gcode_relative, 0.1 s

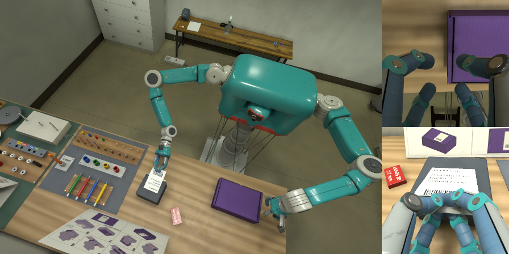R 518 -387 101, 96 14 -26, -9 -69 -72, 0, tips 0 -6 122, 7 0 122, 0 6 123, -6 0 123. L 524 169 187, 0 0 -100, 71 -70 0, 36, tips 0 24 123, 25 0 123, 0 -25 123, -25 0 123. Base. Camera 793 -191 1077, -51 -11 -85, -34 94 8

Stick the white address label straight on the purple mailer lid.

T1 G91 G1 X-5.5 Y0.0 Z8.9
T2 G91 G1 X0.0 Y0.0 Z0.0 A0.0 B0.0 C0.0 S36.1
